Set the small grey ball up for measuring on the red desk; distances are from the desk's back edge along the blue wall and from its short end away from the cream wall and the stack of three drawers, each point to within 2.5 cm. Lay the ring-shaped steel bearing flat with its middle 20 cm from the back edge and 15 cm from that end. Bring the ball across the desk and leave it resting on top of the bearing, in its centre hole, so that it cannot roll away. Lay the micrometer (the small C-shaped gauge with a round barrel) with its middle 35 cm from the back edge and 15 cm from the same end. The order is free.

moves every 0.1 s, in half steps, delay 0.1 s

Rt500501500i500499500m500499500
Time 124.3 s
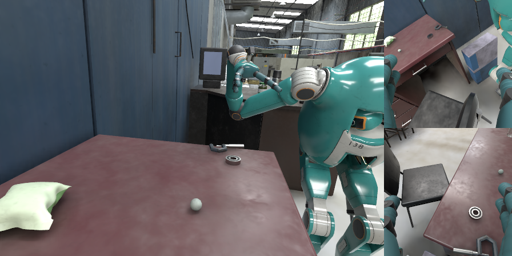C517 R553518441520546414403497476126t500425646i512574647m488574647e557555527 L681514380418539542556541572126t500575645i512426647m488426647e765549388

R496506499504500501500t500509500i500491500m500491500
R489516500513500502500t500512500i500488500m500488500
R480530499522502503500t500511500i500489500m500489500
R472542499531504504500t500508499i500490499m500490499
R468548499536504504500t500506500i500489500m500489500
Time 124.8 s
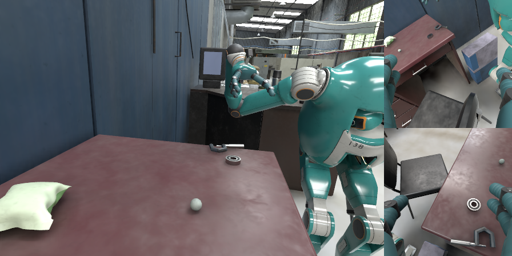C517 R549524441518560422403499477103t500439646i512559647m488559647e555550528 L681514381418539542556541572126t500575645i512426647m488426647e765549388

R465550498537504504500t500506500i500489500m500489500
R463550498538504506500t500506500i500488500m500488500
R465550498538506506500t500507500i500496500m500496500
R465550498538506506500t500508500i500496500m500496500
R464550496538506506500t500509500i500497500m500497500
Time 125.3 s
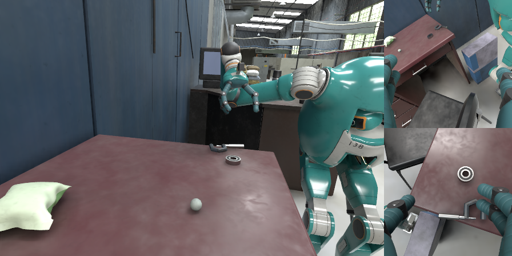C517 R539539441512584447402503482081t500449646i512547647m488547647e548537528 L681514381418539542556541572126t500575645i512426647m488426647e765549388

R464552496539506507500t500501500i500495500m500495500
R464552496539506507500t500512500i500486499m500486499
R467550497537506508500t500502500i500499500m500499500
R467550497537506508500t500510499i500495499m500495499
R471548497534506507500t500497499i500506500m500506500
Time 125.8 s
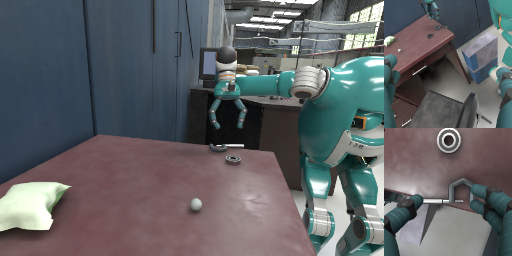C517 R529553441505598480401503488064t500458646i512539647m488539647e541524521 L681514381418539542556541572126t500575645i512426647m488426647e765549388

R475544496528504507500i500505500m500505500
R482536498524504506500
R489528498518504504500t500498500
R493516498510502503500
R498506501
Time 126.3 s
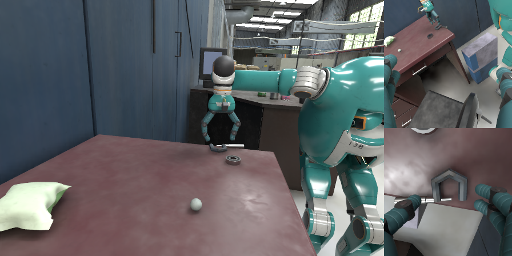C517 R525562441500600500400500492071t500455645i512544647m488544647e536518514 L681514380418539542556541572126t500575645i512426647m488426647e765549388

hold
R500500500500500500500
hold
hold
R500502500
R500508500
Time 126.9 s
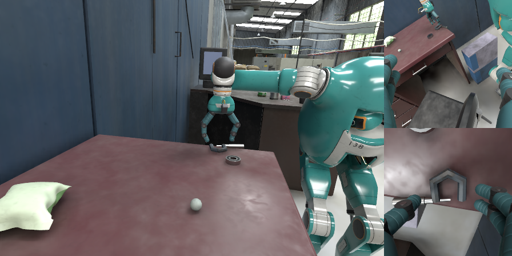C517 R525562441500600500400500492072t500455645i512544647m488544647e536518514 L681514381418539542556541572126t500575645i512426647m488426647e765549388

R499512498
R499512498500502500500
R499510498
R500510500
R500512500
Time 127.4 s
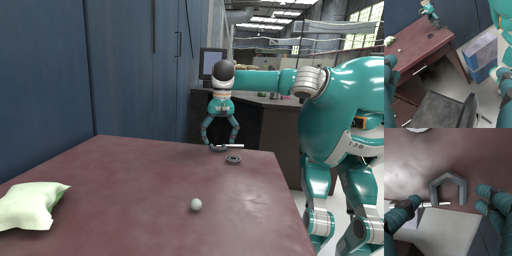C517 R524565440500600500400500493072t500455645i512544647m488544647e536518514 L681514381418539542556541572126t500575645i512426647m488426647e765549388

R500512500
R500510500
R500510500
R500510500
R500510500
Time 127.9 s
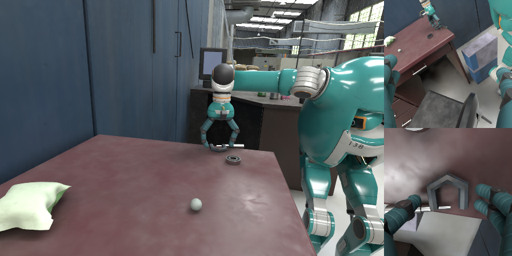C517 R524568440500600500400500493072t500455645i512544647m488544647e537519515 L681514381418539542556541572126t500575645i512426647m488426647e765549388

R500510500
R500510500e501494504
R500510500
R500500500
hold
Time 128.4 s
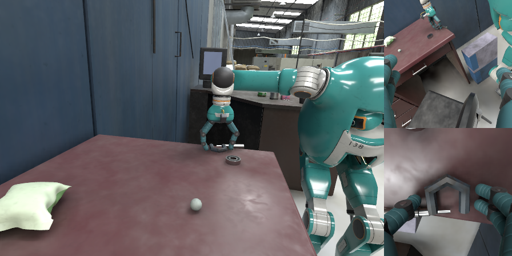C517 R524570440499600500400499493072t500455645i512544646m488544646e537518515 L681514381418539542556541572126t500575645i512426647m488426647e765549388

hold
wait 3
Rt500501500i500499500m500499500
Rt500505500i500495500m500495500
hold
Rt500505500i500495500m500495500
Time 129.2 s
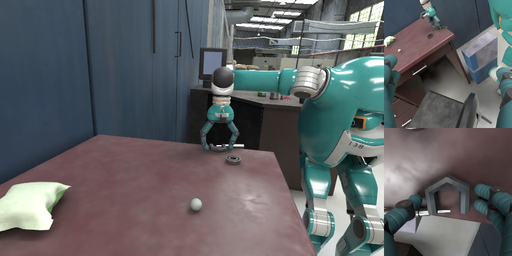C517 R524570440500600500400500493065t500458645i512541646m488541646e537518515 L681514381418539542556541572126t500575645i512426647m488426647e765549388

Rt500505500i500495500m500495500
Rt500505500i500495500m500495500
Rt500505500i500495500m500495500
Rt500499500i500500501m500495500
Rt500506500i500496500
Rt500515497i500488498m500490498
Rt500525494i500482496m500483497
R498492501500502500500t500525493i500481496m500482496
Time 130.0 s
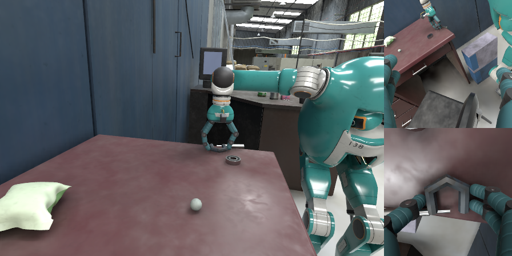C517 R524570440500600500400500493056t500463645i512536647m488536646e537518515 L681514381418539542556541572126t500575645i512426647m488426647e765549388

R495478498t500526493i500480496m500481496
R476468487500504500500
R448466474500510500500
R423470464500514500500
R411480458500514500500
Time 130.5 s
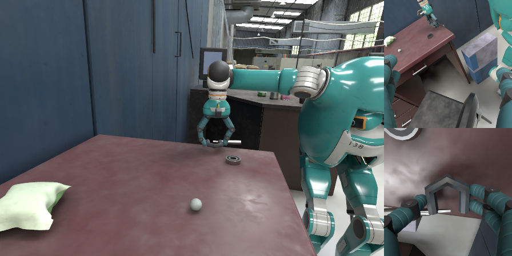C517 R517563437500600500400500499055t500464645i512536647m488536646e534515508 L681514381418539542556541572126t500575645i512426647m488426647e765549388

R407492453500514500500
R404500451500514500500
R407508455500514500500
R415516458501514502500
R432522465501512502500
